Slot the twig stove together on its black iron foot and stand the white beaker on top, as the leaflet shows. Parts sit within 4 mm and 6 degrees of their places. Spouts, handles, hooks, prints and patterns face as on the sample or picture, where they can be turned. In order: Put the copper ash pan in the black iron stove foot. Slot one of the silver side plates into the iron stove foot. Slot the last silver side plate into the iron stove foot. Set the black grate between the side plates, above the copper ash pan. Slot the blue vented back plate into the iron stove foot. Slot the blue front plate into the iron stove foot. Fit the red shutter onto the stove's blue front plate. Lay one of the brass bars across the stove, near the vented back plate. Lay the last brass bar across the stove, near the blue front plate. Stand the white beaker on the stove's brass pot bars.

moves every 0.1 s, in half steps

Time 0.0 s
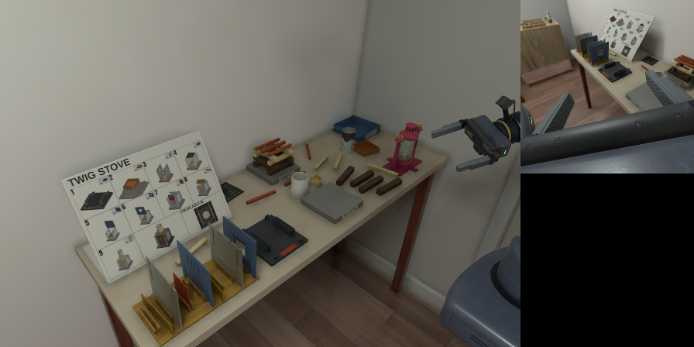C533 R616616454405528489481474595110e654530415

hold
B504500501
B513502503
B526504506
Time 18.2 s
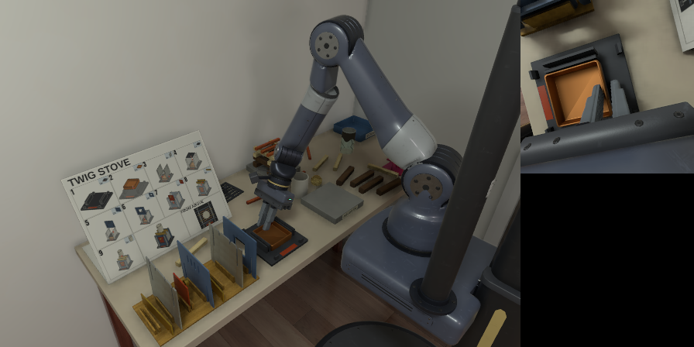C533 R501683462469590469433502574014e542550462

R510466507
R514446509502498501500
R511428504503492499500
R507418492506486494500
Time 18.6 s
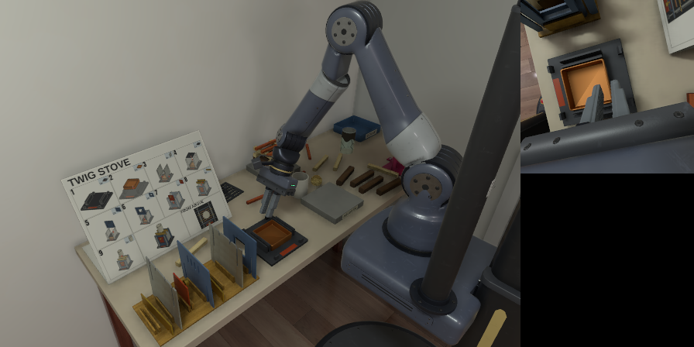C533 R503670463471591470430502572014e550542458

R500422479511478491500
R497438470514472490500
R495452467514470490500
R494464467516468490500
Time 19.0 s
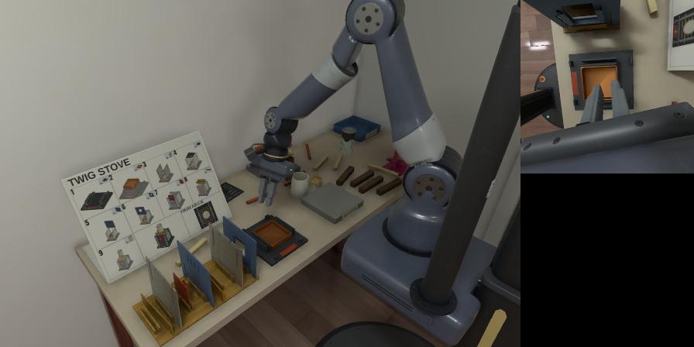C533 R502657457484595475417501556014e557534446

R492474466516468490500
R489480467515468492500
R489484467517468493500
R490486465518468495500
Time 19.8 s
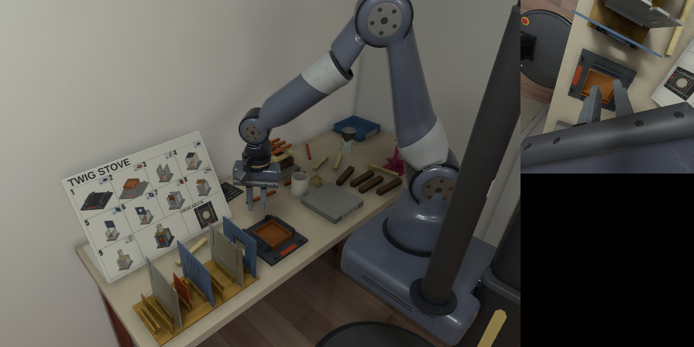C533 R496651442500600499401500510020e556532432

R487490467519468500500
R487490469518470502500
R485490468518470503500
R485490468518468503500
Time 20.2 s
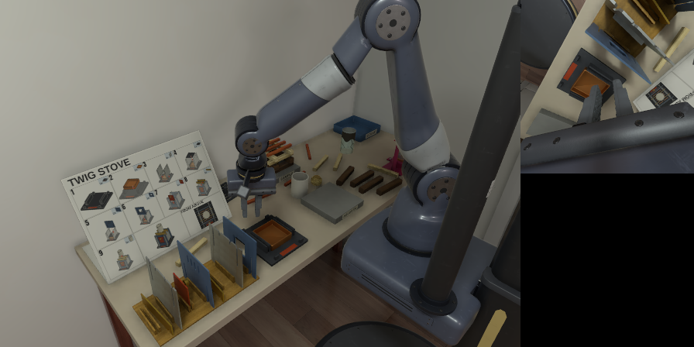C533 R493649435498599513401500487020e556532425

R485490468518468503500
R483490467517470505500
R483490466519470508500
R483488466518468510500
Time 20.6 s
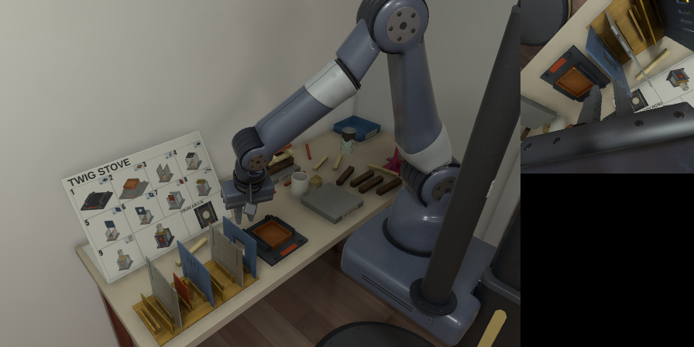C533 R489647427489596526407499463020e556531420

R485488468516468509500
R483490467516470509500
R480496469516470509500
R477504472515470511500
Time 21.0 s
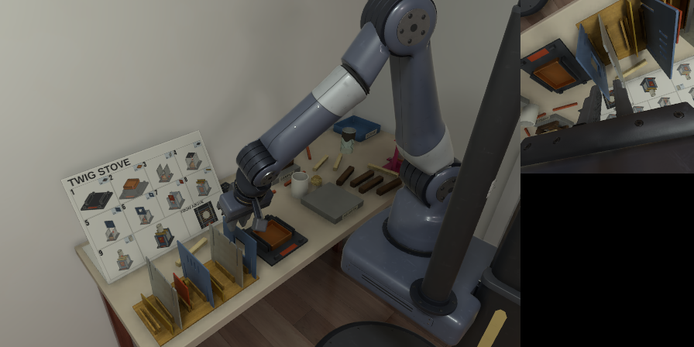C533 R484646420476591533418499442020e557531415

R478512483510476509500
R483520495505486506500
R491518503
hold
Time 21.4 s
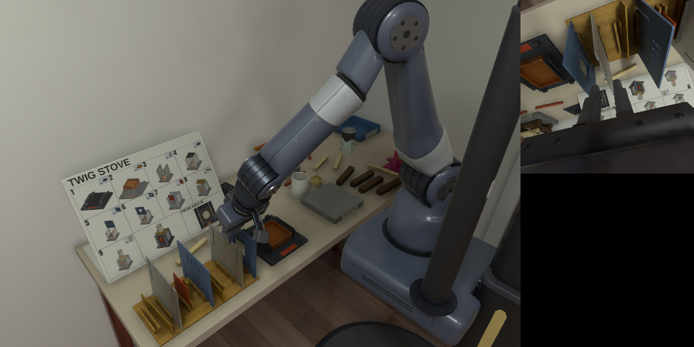C533 R480649419469589534424499435020e554533413

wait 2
R502500501
hold
R499508504502498501500
R493516508
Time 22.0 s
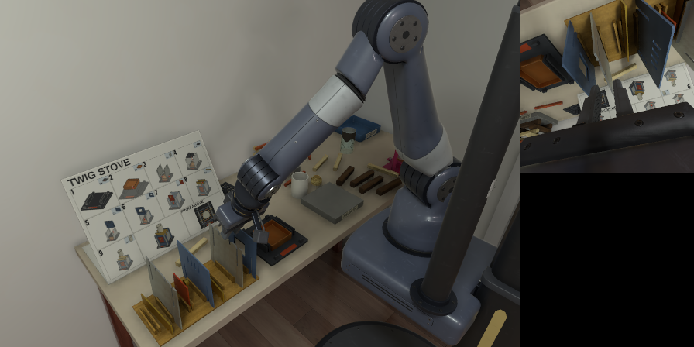C533 R480650419469589534424499435020e553534412

R490524512
R490528514
R490528514
R490528512
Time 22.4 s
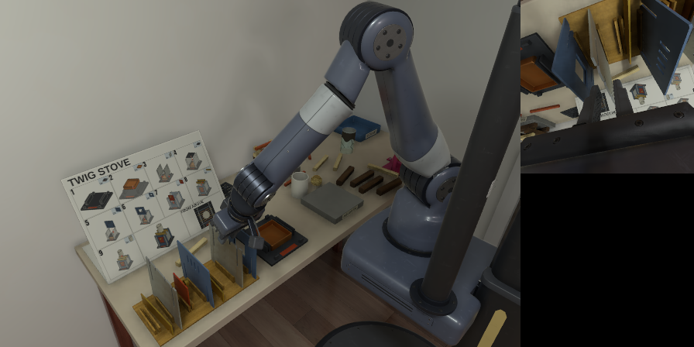C533 R478656422469589535424499435020e547537412

R493524510
R495518509
R499508504
hold
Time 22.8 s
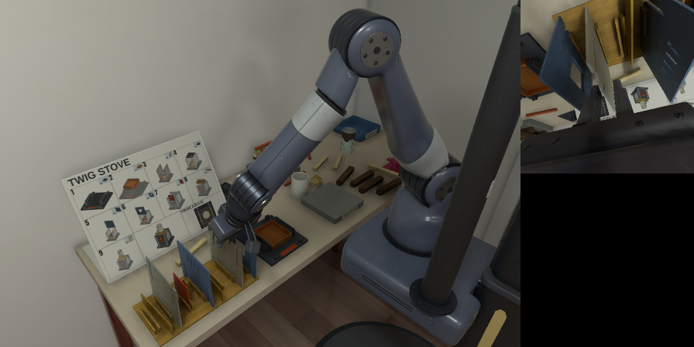C533 R476661423469589535424499435020e544539413

hold
R502498501500500500480
hold
hold
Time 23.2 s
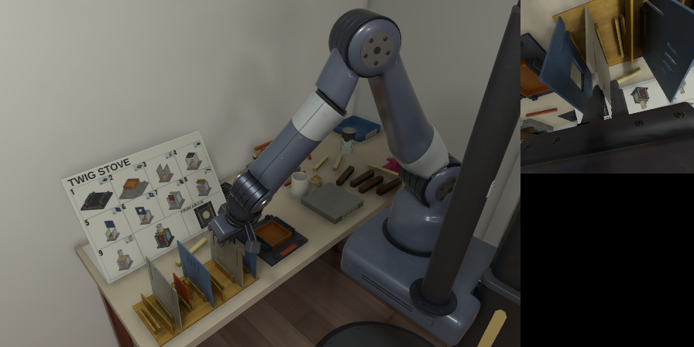C533 R476661423469589535424499435008e544539413

hold
hold
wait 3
R501498503
hold
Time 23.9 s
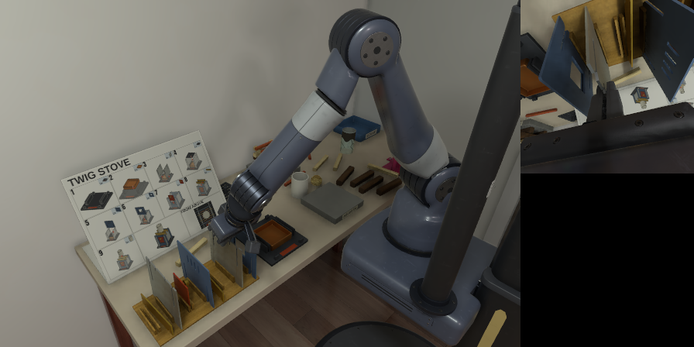C533 R476661423469589535424499435002e544539413

hold
hold
R504486501
R504472501
R501448503
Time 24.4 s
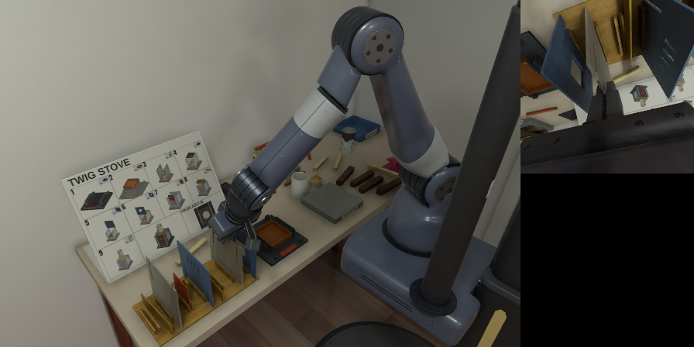C533 R476659423469589534424499435002e546538413

R501430503
R505414504
R508402507
R516398517
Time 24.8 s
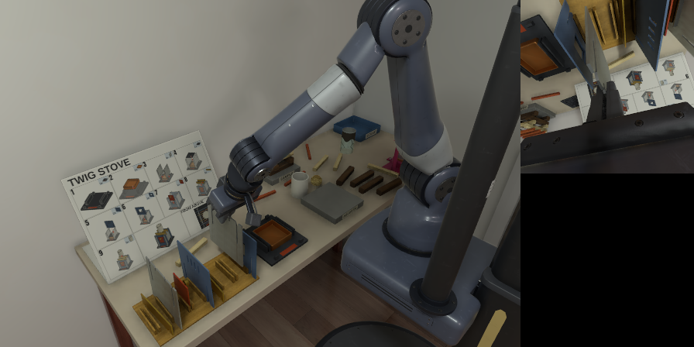C533 R477640424469589534424499435002e558531416

R526408531
R543434551
R557462566503500499500
R562498571503498499500
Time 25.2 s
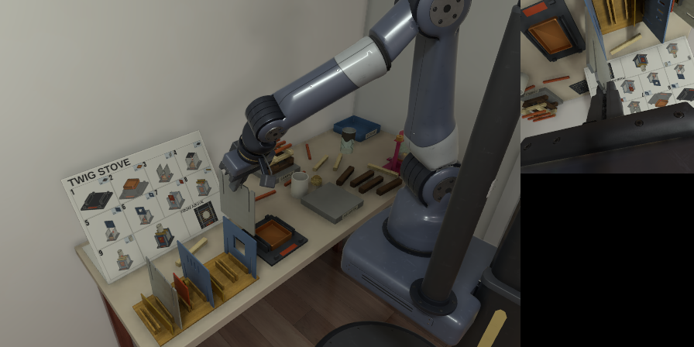C533 R484626432469589534424499435002e574525421

R556528568
R546554554
R532570537501500498500
R520576523
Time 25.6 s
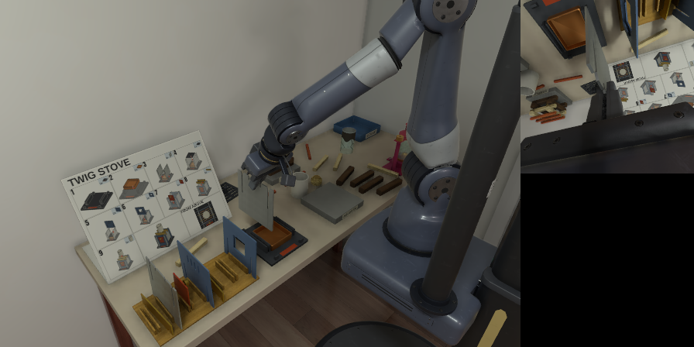C533 R496636446470589535425500434002e575525424

R513572512
R507556504
R504536501
R502514501
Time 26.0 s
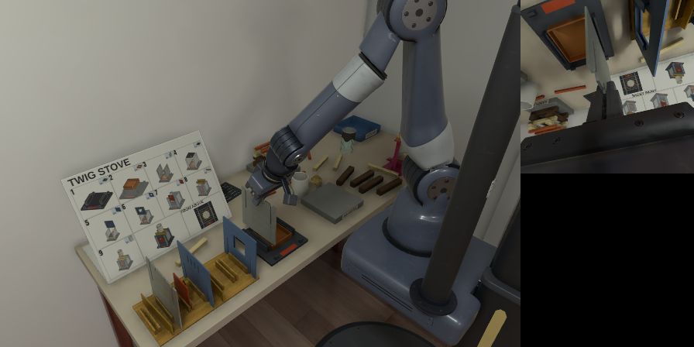C533 R497649448470589535425501434002e565528425

hold
hold
R503506499
R503514499
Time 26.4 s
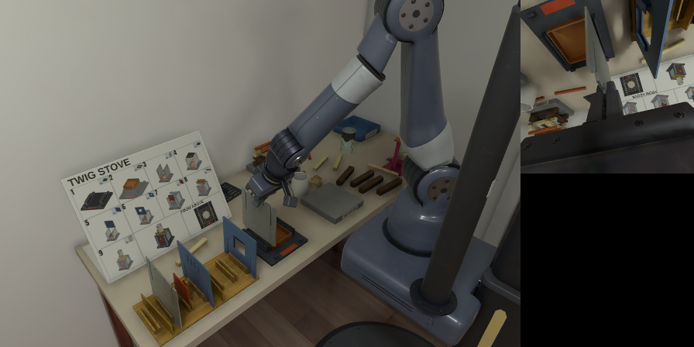C533 R497650448470589535425501434002e563528425

R503516499
R504516501
R504516501502502501500
R502516501
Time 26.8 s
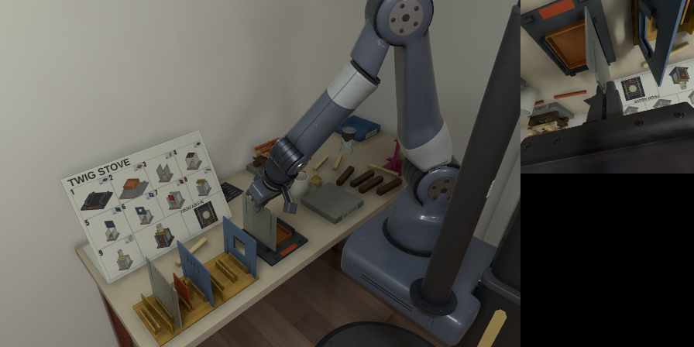C533 R497654447470589536425501434002e560530425

R502516501500500500500
R502516501
R504514501
R502512501
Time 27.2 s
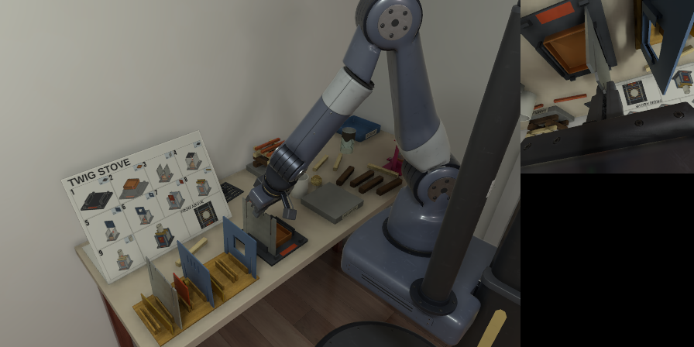C533 R497659447470589536425501434002e556532425

R502506501
hold
hold
hold
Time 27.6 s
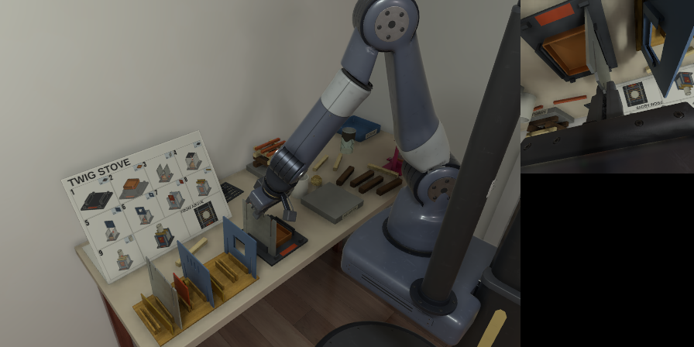C533 R497659447470589536425501434002e555532425

R502500501500500500513
hold
hold
hold
R502498501
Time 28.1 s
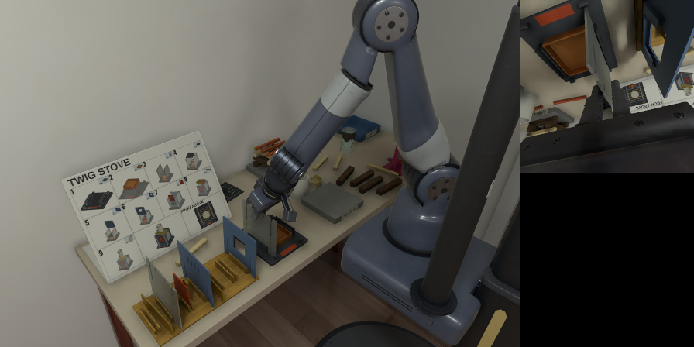C533 R497660447470589536425501434015e555532425

R505488497
R511476493
R515460484
R512448474498500499504
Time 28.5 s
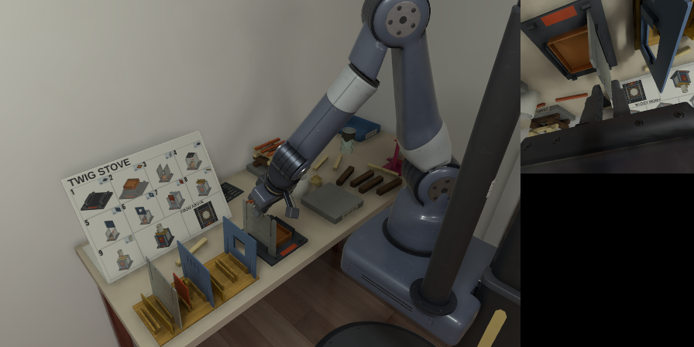C533 R499655445470589536425501434015e560529424

R487450460494500494500
R458464447487500488500
R435480438482500484500
R426490435480500483500
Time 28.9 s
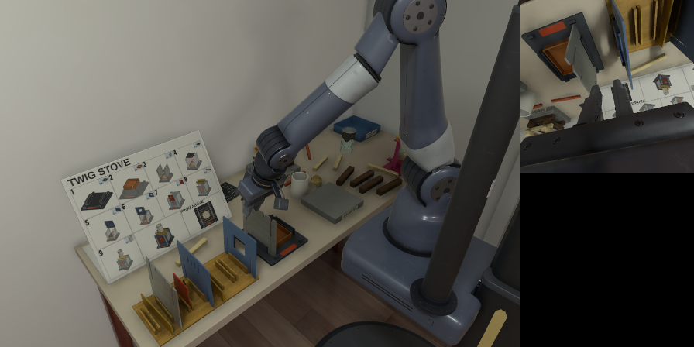C533 R493647436476592530425501434019e562529421

R421494436479500485500
R420494435479500485500
R421492436480500483500
R421492436478500483500
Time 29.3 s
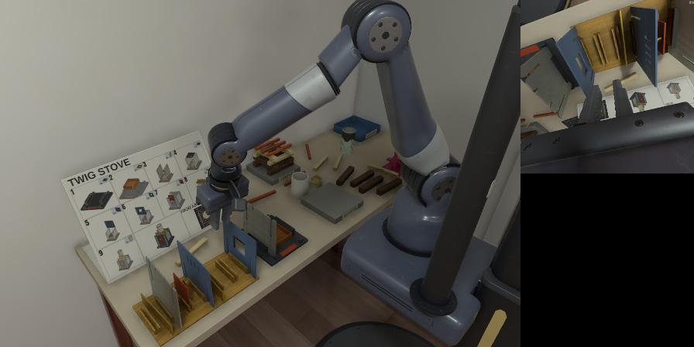C533 R475646422488598515425501434019e547536419

R423492438478500485500
R421492438479500485500
R421490436479500485500
R421492436479500485500
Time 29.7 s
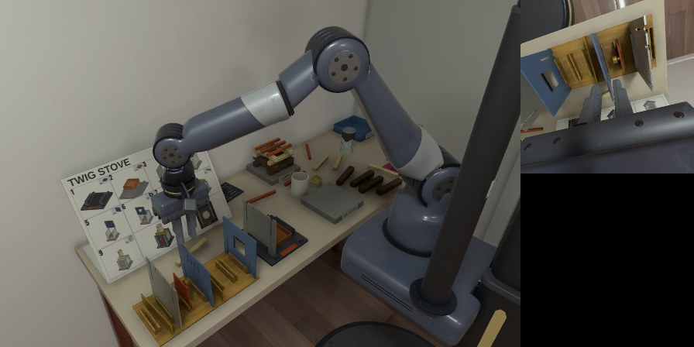C533 R455644406502600497424500434019e532549416

R432504443481500486500
R444514451485500489500
R470520470491502495500
R491522487
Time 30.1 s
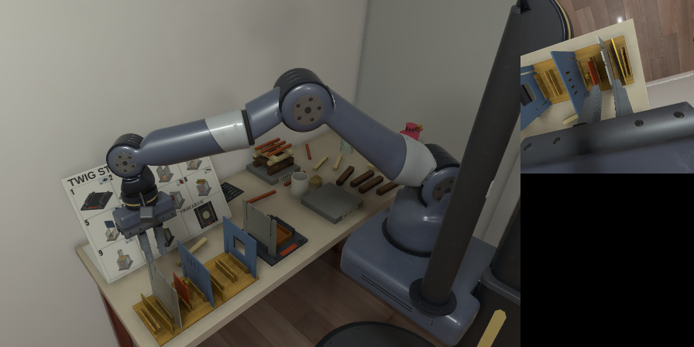C533 R444646396511599487424500435019e519565413

R501514496
hold
hold
hold
R503506499
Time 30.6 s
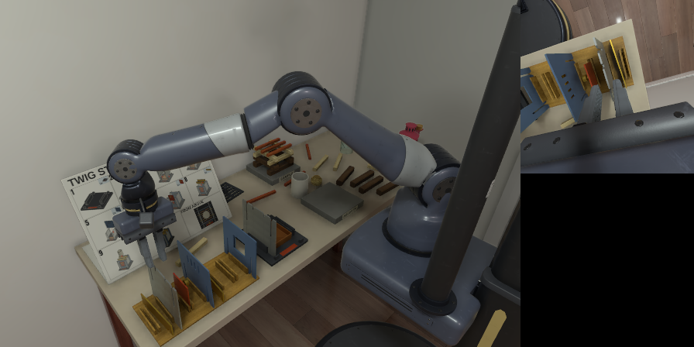C533 R443649395511598486424499435019e518566413

R505516497498498499500
R506526495
R506532495500500500500
R506532495
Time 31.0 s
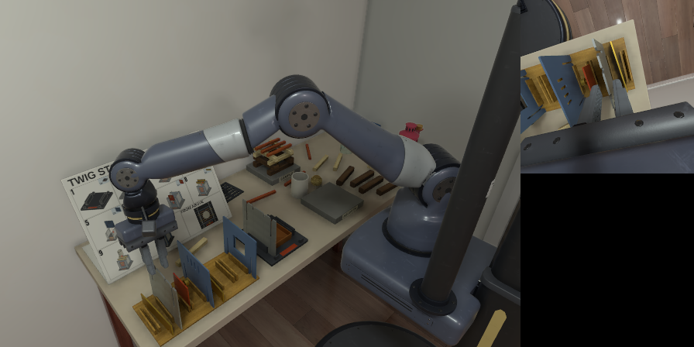C533 R444654395511598486424499435019e517568413

R508530496
R506526495
R505520497
R503510499
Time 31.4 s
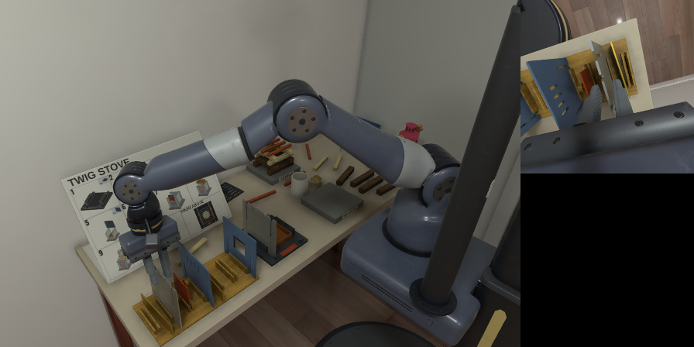C533 R445661394511598486424499435019e517569412

hold
hold
R502498501500500500480
hold
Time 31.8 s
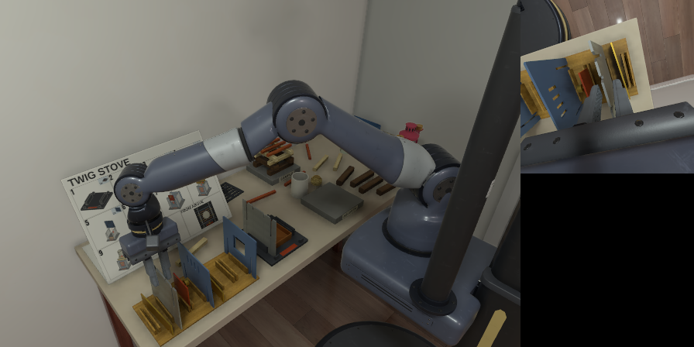C533 R445661393511598486424499435019e516570412

hold
hold
hold
hold
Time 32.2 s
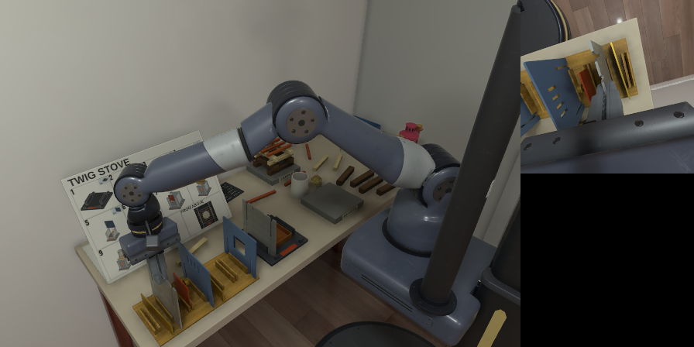C533 R445661393511598486424499435002e516570412

R504484501
R504468501
R502446501
R504426501
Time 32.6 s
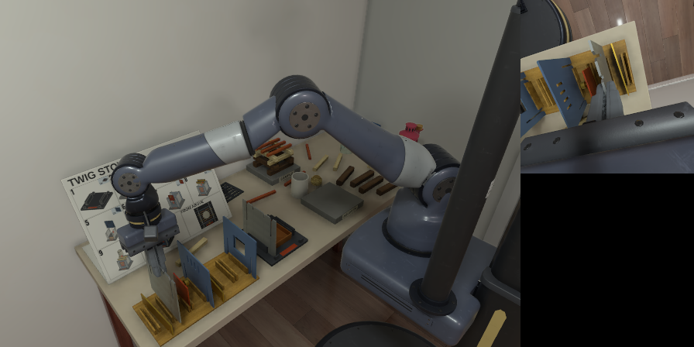C533 R445656393511598486424499435002e518567412

R507406504500494500500
R514400510500488500500
R520410517499478502500
R528420523499470502500
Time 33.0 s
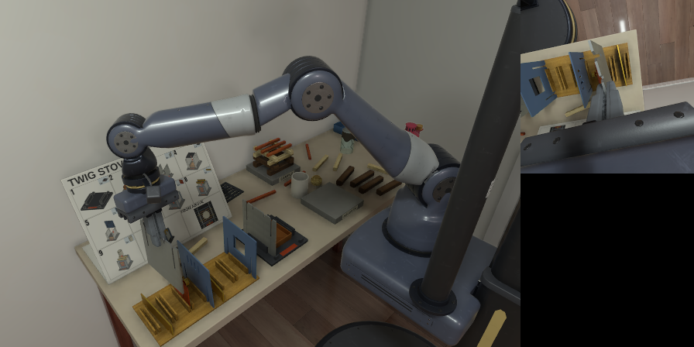C533 R448634396512598487433498426002e523559413

R533440529500464500500
R532454531500462500500
R532466531502462501500
R533474529502464501500
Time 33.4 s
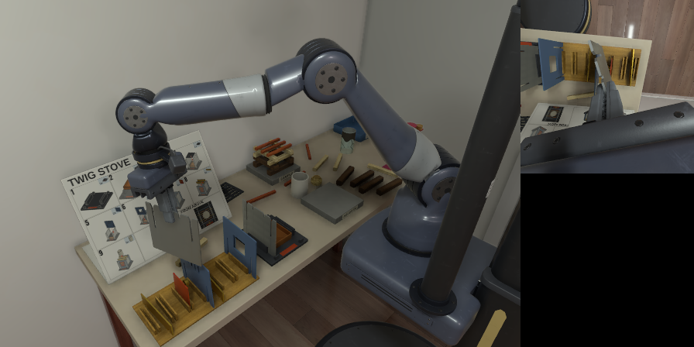C533 R454625403515598491457499410002e529552416

R533480529500464500500
R533484529500464500500
R533486529500464500500
R532488531502462501500
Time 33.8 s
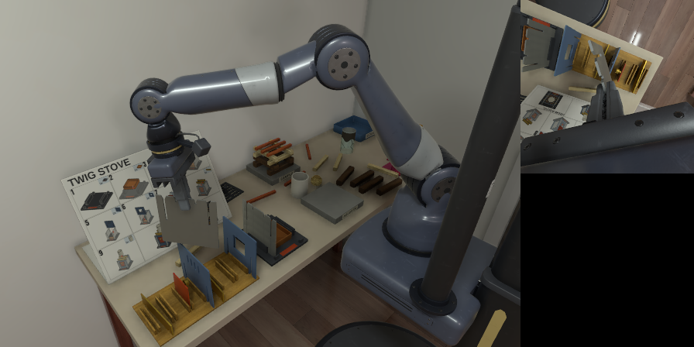C533 R461622409517598496483499401002e534546418

R532492531502462501500
R533492529500464500500
R532494531500464500500
R530496530500462500500
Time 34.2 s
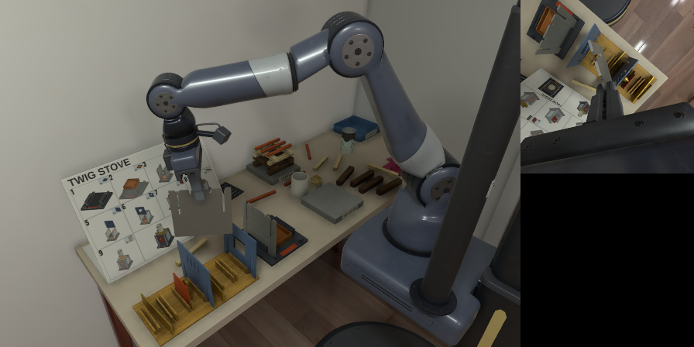C533 R467621415517598500508499400002e540541420

R530496530502462501500
R533494529502464501500
R533494529500464500500
R530494530500464500500
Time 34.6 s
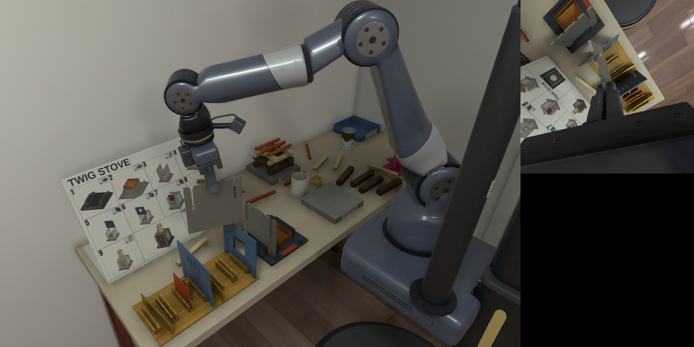C533 R474620422517598506539499408002e546537421

R530496530500462500500
R531496528500464500500
R530494530500464500500
R532494531502462501500
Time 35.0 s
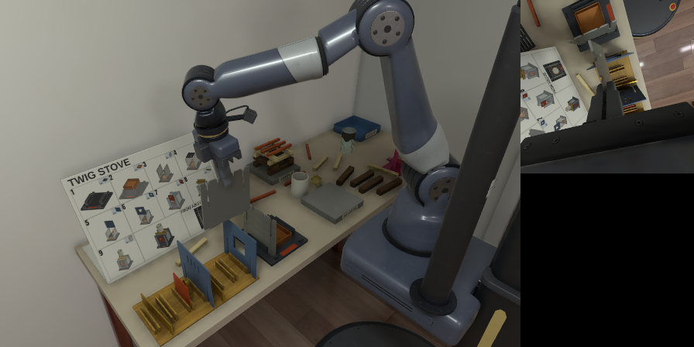C533 R481620428514598510564499423002e552533423

R532496531502462501500
R531496528500464500500
R530494530500464500500
R531494528500462500500
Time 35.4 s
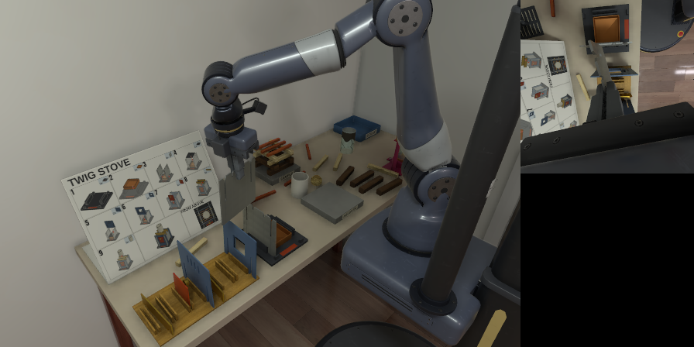C533 R487619435511599513583499444002e560530424

R529496528500462500500
R529496528502464501500
R531496528502464501500
R531494528500464500500
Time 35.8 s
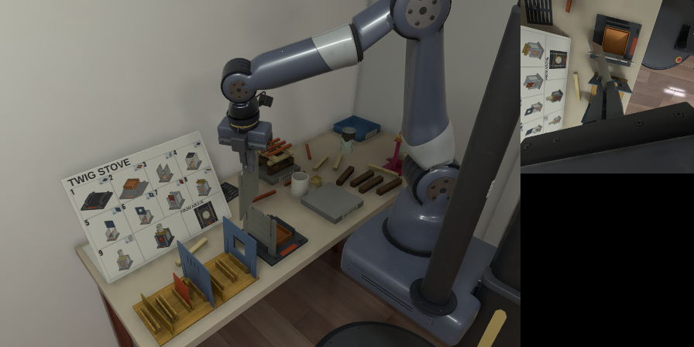C533 R493619441506598516595499470002e567527425

R530494530500464500500
R531496528500464500500
R529498528500464500500
R529498528502464501500
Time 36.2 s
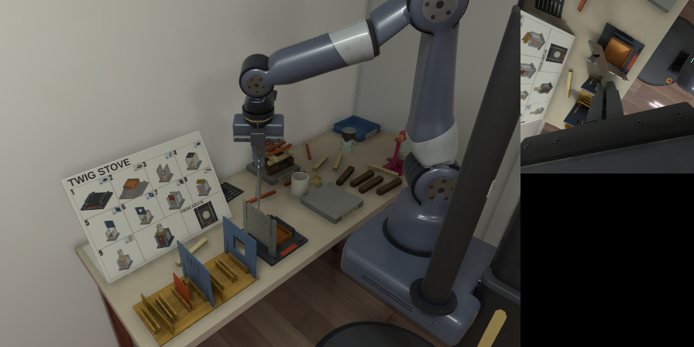C533 R500619447502599517600499497002e575525426

R530500530502462501500
R531502528500462500500
R529506528500464500500
R529510528500464500500
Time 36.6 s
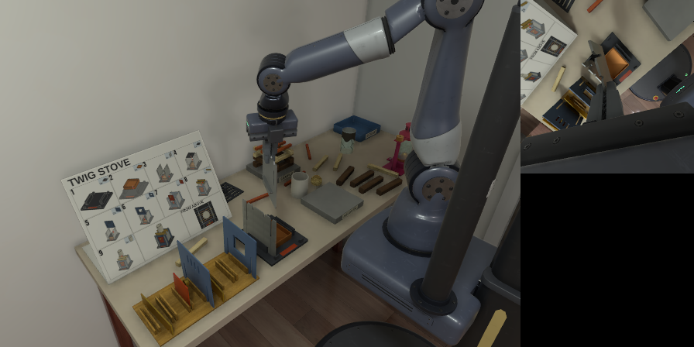C533 R506621453497599516597499526002e581523427

R529514528500462500500
R529520528502462501500
R531532528502462501500
R530544526500464500500
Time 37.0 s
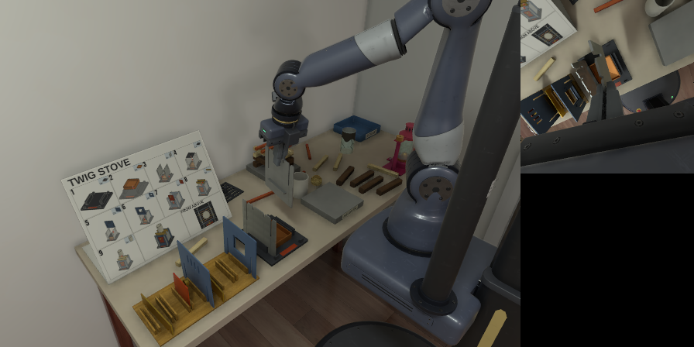C533 R512627459492599515585499552002e585523427

R526558523500470500500
R521572519501476498500
R513576512501484498500
R506572506500492500500
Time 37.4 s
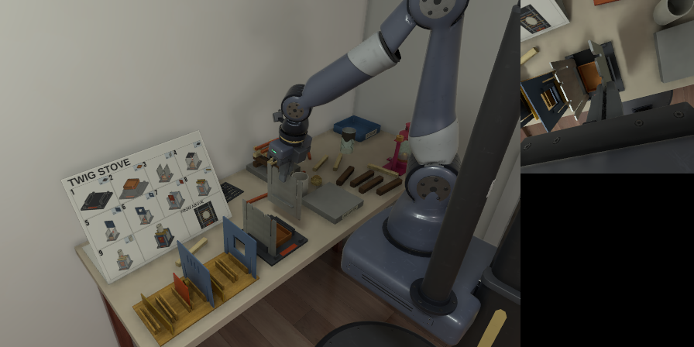C533 R516643463490599513576499565002e578524431

R506554502
R502532501
R502514501
hold
